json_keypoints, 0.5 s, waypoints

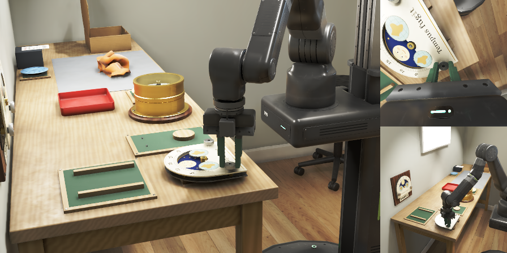R 430 343 49, 0 0 -100, -89 45 0, 24. Base. Camera 803 1441 564, -23 -91 -35, -96 26 -4
{"arm": {"points": [430.6, 343.1, 168.6, 450.1, 333.1, 48.5, 410.6, 353.2, 48.6]}, "base": [0.0, 0.0, 0.000]}

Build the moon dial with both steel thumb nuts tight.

{"arm": {"points": [431.1, 344.0, 166.7, 459.3, 335.8, 46.6, 402.1, 351.6, 46.8]}, "base": [-0.2, 0.0, 0.000]}
